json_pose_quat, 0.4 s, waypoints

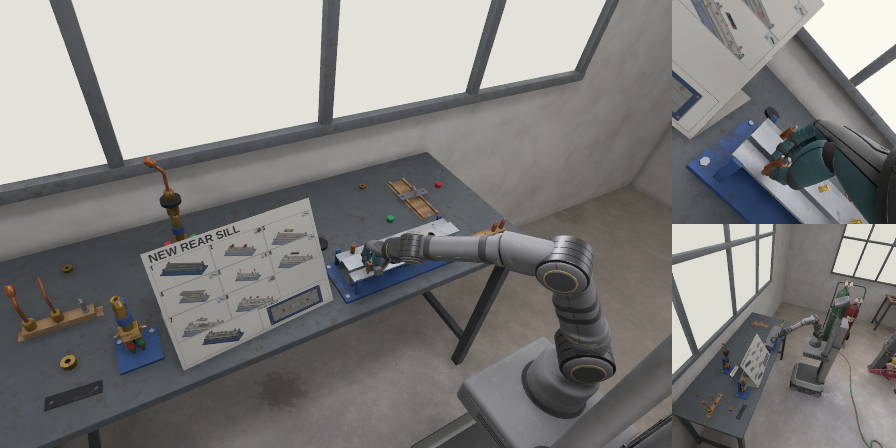R 529 243 98, 10 3 -100, 100 -1 10, 5, tips 11 31 104, 20 48 105, 4 49 105. Base. Camera -88 748 960, 63 -39 -67, -48 -88 7
{"arm": {"position": [0.529, 0.243, 0.098], "rotation": [0.024, 0.709, 0.704, 0.044], "gripper": 0.005, "thumb": [0.011, 0.031, 0.104], "index": [0.020, 0.048, 0.105], "middle": [0.004, 0.049, 0.105]}, "base": [0.000, 0.000, 0.000]}

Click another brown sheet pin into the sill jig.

{"arm": {"position": [0.528, 0.242, 0.092], "rotation": [0.022, 0.709, 0.704, 0.040], "gripper": 0.000, "thumb": [0.013, 0.049, 0.097], "index": [0.018, 0.039, 0.102], "middle": [0.004, 0.040, 0.100]}}
